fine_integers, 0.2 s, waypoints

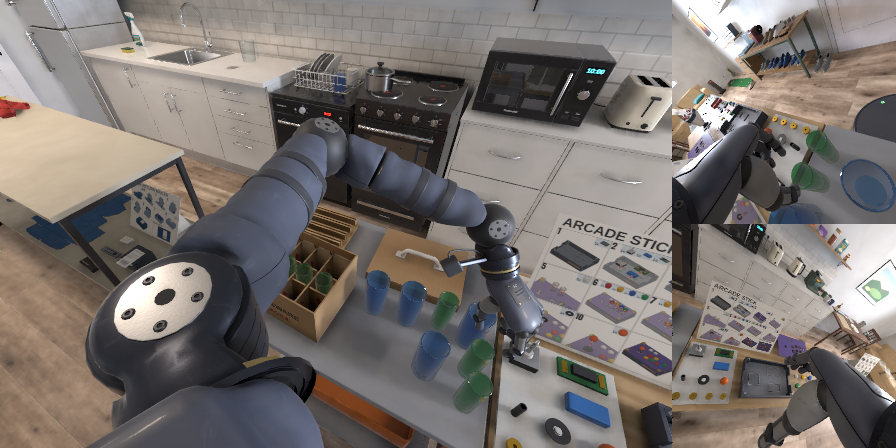R 451 -218 1269, 0 0 -100, 100 0 0, 96, tips 15 -12 123, 21 106 124, 4 106 125, -13 107 122, -28 104 102. L 486 100 961, -1 0 -100, 10 99 0, 29, tips 15 -17 125, 14 -77 126, 6 -44 74, -10 -41 66, -22 -39 59. Base. Head 54 42. Camera 100 67 1475, 43 60 -67, 81 -58 0
45119,-21774,126939,-22210,-22206,6,9600,1494,-1204,12306,2111,10565,12424,394,10633,12532,-1255,10668,12163,-2815,10436,10223,48607,10048,96098,-1583,-31288,-13,2878,1457,-1652,12455,1450,-7692,12564,643,-4369,7429,-1023,-4051,6604,-2177,-3895,5912,0,0,0,9476,7330

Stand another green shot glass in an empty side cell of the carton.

45073,-21693,127018,-22207,-22215,2,9600,1492,-1200,12307,2112,10562,12425,393,10631,12533,-1256,10666,12164,-2815,10434,10224,48585,10138,95670,-1558,-31363,33,2870,1459,-1639,12455,1445,-7692,12565,642,-4375,7446,-1028,-4033,6517,-2138,-3902,5864,1,-3,-2,9459,7330
